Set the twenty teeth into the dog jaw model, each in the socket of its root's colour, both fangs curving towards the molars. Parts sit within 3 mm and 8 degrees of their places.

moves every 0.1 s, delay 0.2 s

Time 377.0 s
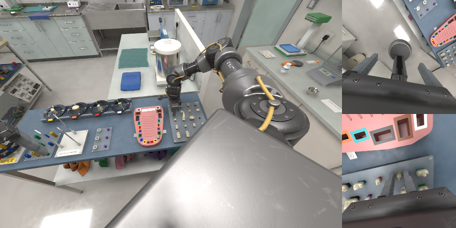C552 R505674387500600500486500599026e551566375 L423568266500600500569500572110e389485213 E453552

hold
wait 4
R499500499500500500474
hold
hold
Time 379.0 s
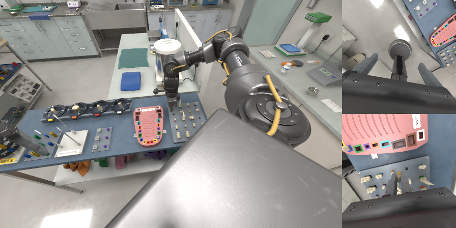C552 R498654375500600500486500599012e550556376 L423568266500600500569500572110e389485213 E453552

R471500446
R473500447
R474500450
R477504457
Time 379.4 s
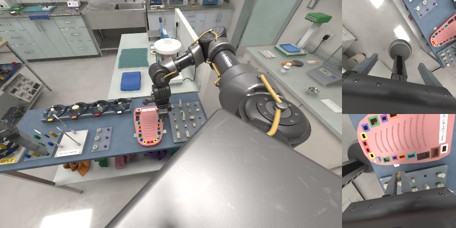C552 R487653354500600500486500599012e534558375 L423567266500600500569500572110e389485212 E453552

R481511466e462509492
R488518477
R494521488
R499520496
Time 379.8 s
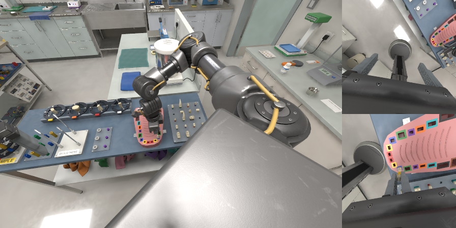C552 R478656338500600500486500599012e518562373 L423568266500600500569500572110e389485213 E453552

R500514500
R500508501
R500503500
hold
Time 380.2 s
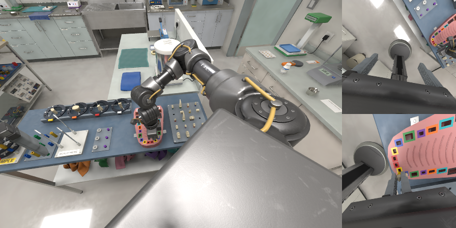C552 R477664336500600500486500599012e517567372 L423568266500600500569500572110e389485212 E453552

hold
hold
hold
hold
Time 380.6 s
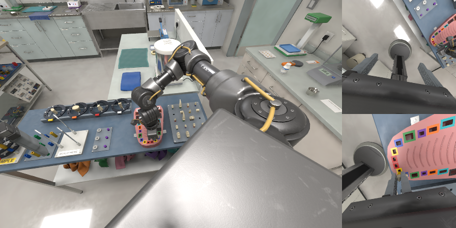C552 R477664336500600500486500599012e517567372 L423568266500600500569500572110e389485213 E453552

hold
R500500500
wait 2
R500504500
R500509500
R500513500
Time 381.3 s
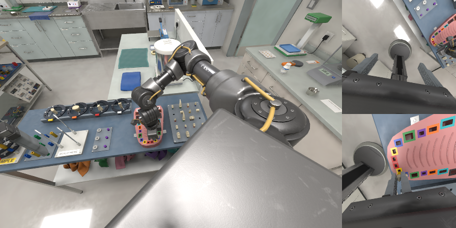C552 R477664336500600500486500599012e517567372 L423568266500600500569500572110e389485213 E453552

R500515500
R500514500
R500512500
R500507500
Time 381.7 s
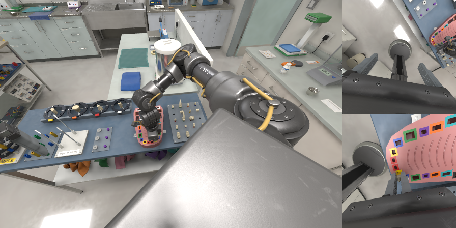C552 R477670336500600500486500599012e517572371 L423568266500600500569500572110e389485213 E453552

hold
hold
R500501500500500500511
hold
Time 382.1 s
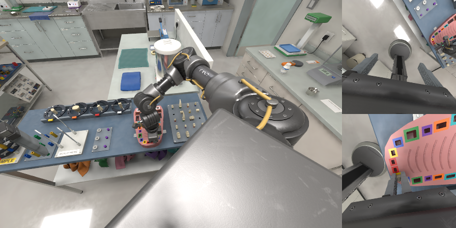C552 R477672336500600500486500599012e517573371 L423568266500600500569500572110e389485213 E453552

hold
hold
R500494500
R500482500
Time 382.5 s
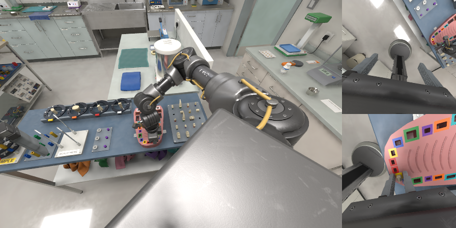C552 R477672336500600500486500599023e517573370 L423568266500600500569500572110e389485213 E453552

R503469503
R508458510
R518462522
R529477535
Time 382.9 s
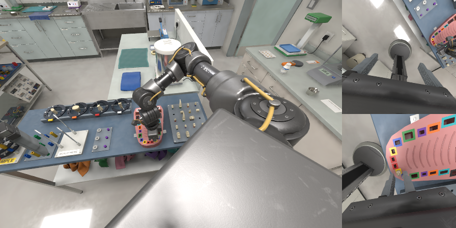C552 R478661337500600500486500599023e520565373 L423568266500600500569500572110e389485213 E453552

R537492544e555486508
R538499547e555491504
R538501548e554492501
R537503546
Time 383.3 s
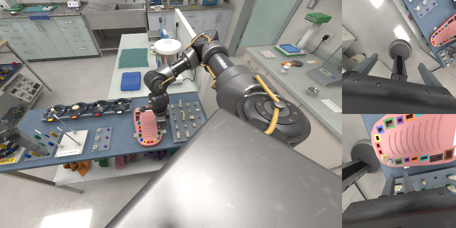C552 R491655353500600500486500599023e540558376 L423567266500600500569500572110e389485212 E453552

R534513541
R527527533
R519536523
R509537513
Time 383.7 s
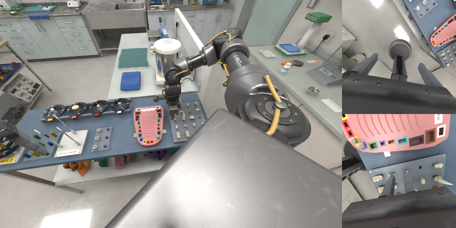C552 R505660370500600499486501599023e557559375 L423567266500600500569500572110e389485213 E453552

R503530505
R500521500
R499511498
hold
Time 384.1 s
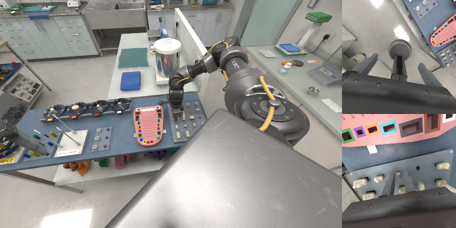C552 R507672373500600499486501599023e556565374 L423567266500600500569500572110e389485212 E453552

hold
hold
R500500501
R500500500500500500477
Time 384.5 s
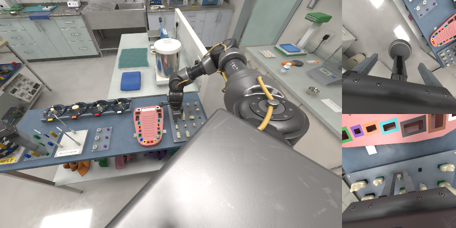C552 R507673373500600500486500599023e555566374 L423567266500600500569500572110e389485212 E453552

hold
hold
hold
hold
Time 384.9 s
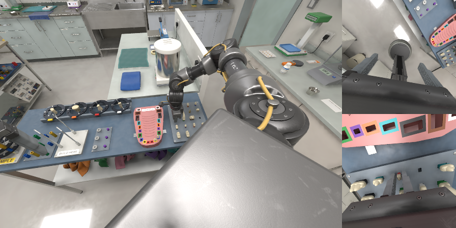C552 R507673373500600500486500599011e556566374 L423567266500600500569500572110e389485212 E453552

hold
R500499500
R500495500
R500490500
R500481500
R499473499e504484501
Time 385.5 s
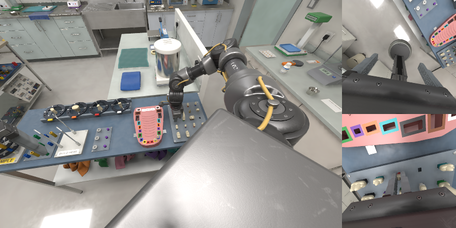C552 R507672373500600500486500599011e556565374 L423567266500600500569500572110e389485212 E453552

R494464494e501478502
R489460487e496480502
R479468475e483487503
R470480465e469495504
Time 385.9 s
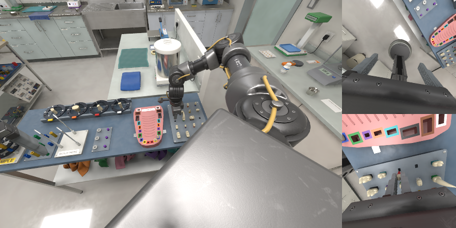C552 R506661372500600500486500599011e557558374 L423567266500600500569500572110e389485212 E453552

R463492459e455500504
R462498457e449502502
R461500456
R463500457
